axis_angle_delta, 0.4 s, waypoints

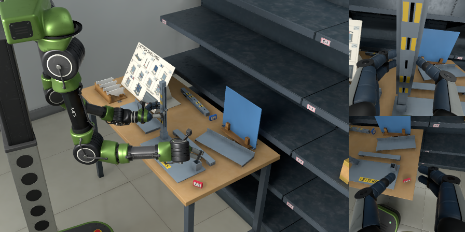R 550 -250 260, 69 32 -65, 42 -91 0, 46, tips 0 -32 145, 12 31 146, -12 31 146. L 586 189 206, 98 21 0, 21 -98 0, 34, tips 0 25 144, 12 -26 146, -12 -25 146. Base. Camera -86 -1514 1421, 33 75 -57, 92 -40 0

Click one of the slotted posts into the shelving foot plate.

right gripper: 4.7; thumb: 0.0 0.0 0.0; index: 0.0 0.0 0.0; middle: 0.0 0.0 0.0
left position: 0.0 0.0 -2.2; gripper: 1.9; thumb: 0.0 -2.7 -1.1; index: 0.0 2.4 -0.9; middle: 0.0 2.4 -0.9
